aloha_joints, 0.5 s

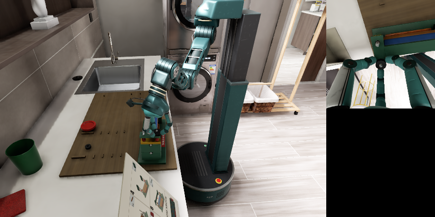R joints -61 62 67 -10 -90 -169, 392 526 177, 0 0 -100, -69 -72 0, 28, tips 0 -21 151, 19 11 153, -20 11 153. Torso joints 671. Base. Camera 410 1110 672, -6 -83 -56, -100 9 -2
[-1.066, 1.085, 1.168, -0.167, -1.572, -2.945, 0.19, 0.000, -0.021, 0.151, 0.019, 0.011, 0.153, -0.020, 0.011, 0.153, 0.671, 0.000, 0.000, 0.000]

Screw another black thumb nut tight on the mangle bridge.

[-1.066, 1.084, 1.170, -0.167, -1.573, -2.945, 0.04, 0.000, -0.006, 0.145, -0.006, -0.003, 0.139, 0.005, -0.003, 0.139, 0.671, 0.000, 0.000, 0.000]
